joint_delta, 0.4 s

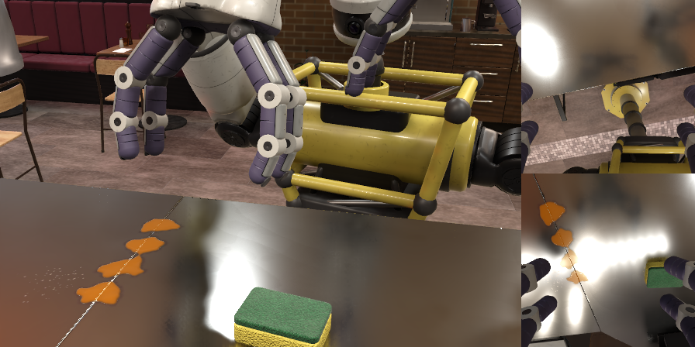R joints 145 1 -122 56 -41 91 132, 751 -22 163, 26 0 -97, -3 100 -1, 156, tips 29 -91 235, 29 90 235, -29 90 235, -29 -90 235. L joints 159 25 -120 82 -32 106 -41, 513 222 220, 0 0 -100, 0 -100 0, 202, tips 29 117 235, 29 -117 235, -29 -117 235, -29 117 235. Torso joints 547. Camera 1278 311 395, -83 -40 -39, -44 90 0

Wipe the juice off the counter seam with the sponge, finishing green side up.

R469432502461462418523502t500500500i500502500m500502500r500498500 L499500500499501501500500
